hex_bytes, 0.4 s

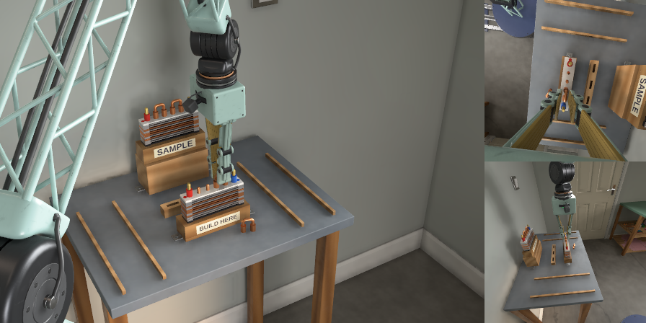R -60 843 1290, 1 100 1, -50 0 87, 18. Base. Camera 1795, -1 53 85, 100 1 0

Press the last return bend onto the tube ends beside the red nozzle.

7277AD64D81280B8BEE9C800800800
